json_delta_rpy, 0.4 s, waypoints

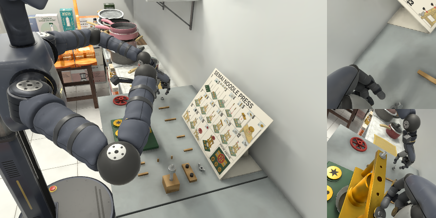R 421 -116 201, 1 1 -100, 30 96 1, 7, tips 18 31 107, 18 62 108, 6 44 64, -10 42 58, -22 41 52. L 623 211 47, 0 0 -100, -93 36 0, 15, tips 15 -25 124, 15 -68 126, 6 -43 75, -10 -40 66, -21 -39 60. Base. Camera 224 -850 726, 29 76 -57, 94 -34 4

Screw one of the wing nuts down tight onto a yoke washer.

{"right": {"position": {"x": -0.4, "y": -0.2, "z": -8.7}, "grip": 0.00, "thumb": {"thumb_x": 0.0, "thumb_y": 3.5, "thumb_z": -2.1}, "index": {"index_x": 0.8, "index_y": -5.3, "index_z": -2.3}, "middle": {"middle_x": 0.0, "middle_y": 0.1, "middle_z": 0.0}, "ring": {"ring_x": -0.2, "ring_y": -0.5, "ring_z": 0.6}, "little": {"little_x": 0.3, "little_y": 0.0, "little_z": -0.1}}, "left": {"position": {"x": -0.1, "y": 0.9, "z": -26.1}, "rotation": {"roll": -0.2, "pitch": 0.5, "yaw": 0.5}, "thumb": {"thumb_x": -0.2, "thumb_y": 0.1, "thumb_z": -0.1}, "index": {"index_x": -0.3, "index_y": 0.3, "index_z": 0.0}, "middle": {"middle_x": -0.2, "middle_y": 0.0, "middle_z": 0.1}, "ring": {"ring_x": -0.1, "ring_y": -0.3, "ring_z": -0.6}, "little": {"little_x": 0.4, "little_y": -0.1, "little_z": -0.5}}}
